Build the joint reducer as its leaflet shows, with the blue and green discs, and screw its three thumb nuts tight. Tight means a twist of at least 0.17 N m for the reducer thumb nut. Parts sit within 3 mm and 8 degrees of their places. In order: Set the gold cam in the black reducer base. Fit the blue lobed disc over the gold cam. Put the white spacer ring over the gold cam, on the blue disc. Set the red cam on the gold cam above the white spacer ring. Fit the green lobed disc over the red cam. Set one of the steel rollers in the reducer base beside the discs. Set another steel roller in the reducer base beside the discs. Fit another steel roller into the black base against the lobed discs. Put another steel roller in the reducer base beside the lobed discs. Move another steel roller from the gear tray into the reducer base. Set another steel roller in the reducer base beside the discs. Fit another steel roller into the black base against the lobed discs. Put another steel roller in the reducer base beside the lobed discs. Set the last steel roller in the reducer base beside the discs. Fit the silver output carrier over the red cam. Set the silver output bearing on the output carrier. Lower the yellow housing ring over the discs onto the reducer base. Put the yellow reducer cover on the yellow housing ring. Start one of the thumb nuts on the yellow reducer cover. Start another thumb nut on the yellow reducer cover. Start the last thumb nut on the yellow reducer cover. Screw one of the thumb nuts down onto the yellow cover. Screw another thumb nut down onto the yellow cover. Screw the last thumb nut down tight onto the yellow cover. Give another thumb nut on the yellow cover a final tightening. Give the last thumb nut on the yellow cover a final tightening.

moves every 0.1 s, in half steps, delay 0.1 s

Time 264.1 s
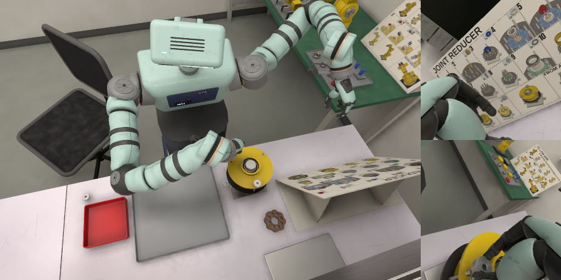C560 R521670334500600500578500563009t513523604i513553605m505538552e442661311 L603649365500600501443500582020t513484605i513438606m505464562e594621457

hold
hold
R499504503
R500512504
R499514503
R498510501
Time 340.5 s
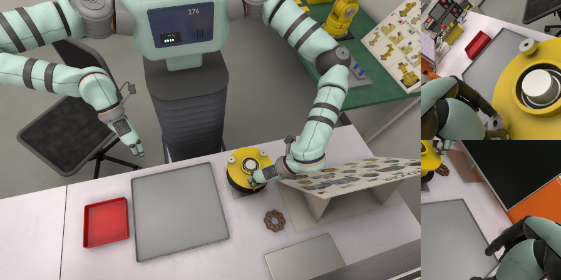C560 R451649329500600500555500417020t513517604i513562606m506537562e366584357 L542675313500600500599500516008t514474604i513443605m506463553e591614382

L499496503500572500500
L500496504500532500500
L500496504t499491497i501511497m500500499
Lt499492498i501509498
Lt500491497i502510497
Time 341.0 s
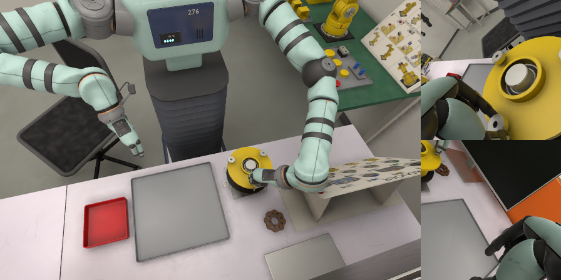C560 R451649329500600500555500417020t513517604i513562606m506537562e366584357 L542675313499600500597501475009t513475604i512444605m506462553e580616373

Lt500496499i501505499
Lt501500500i501500500m500500501
Lt501501500i500499500
L502496504500498500500t500501500i500498500
L502496504500494500500t500502500i500498500
L501496502500490500500t500502500i500498500
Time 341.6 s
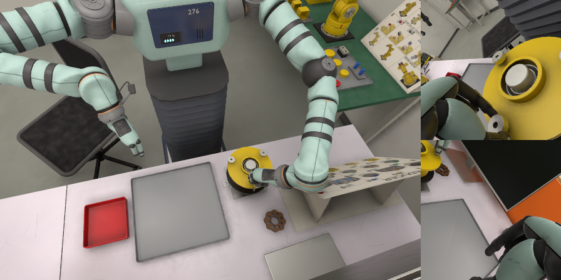C560 R451649329500600500555500417020t513517604i513562606m506537562e366584357 L542675313499600500597501475012t513477604i513442605m506463553e580616373

L501498502500466500500
L499498503500430500500t500503500m500501503e554492540
L500498504500408500500m500500505
L502496504500404500500m500500505
L502496504498406501500m500500505
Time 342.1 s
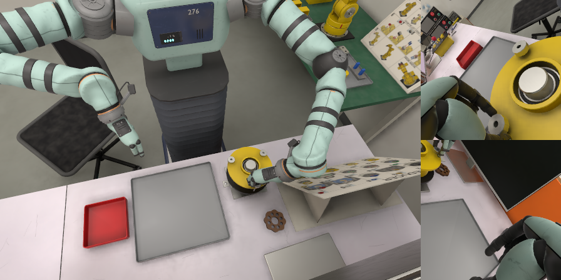C560 R451649329500600500555500417020t513517604i513562606m506537562e366584357 L541675313501600500598499522016t513480604i513440605m506463556e590614381

L499496503498410501500m500501504
L497496503498414501500t500501500
L497498503498418501500e506504508
L496496502499418503500
L500496500498412501500
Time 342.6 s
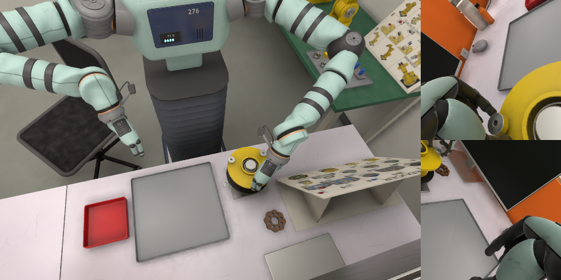C560 R451649329500600500555500417020t513517604i513562606m506537562e366584357 L541676313501600501549499587017t513481604i513440605m506464561e597606387

L501496502497406499500
L498496501499402498500m500499501
L498496501499400498500
L498498501499402498500
L499498503501402497500e435516449
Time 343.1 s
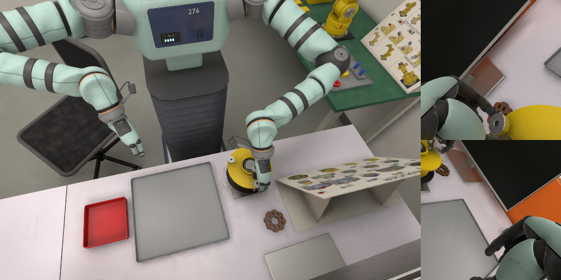C560 R451649330500600500555500417020t513517604i513562606m506537562e366584357 L541675313499600500463500593017t513481604i513440605m506463562e590616382

L499498503501402497500
L499496503501406497500
L499496503501440497500
L500496504503478497500
hold
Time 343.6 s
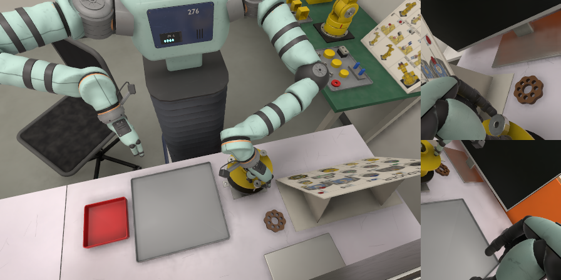C560 R451649329500600500555500417020t513517604i513562606m506537562e366584357 L541675312500600499407500537017t513481604i513440605m506463562e574618371

L502498504
hold
Lt500499500i500502500
Lt500496500i500505500
hold
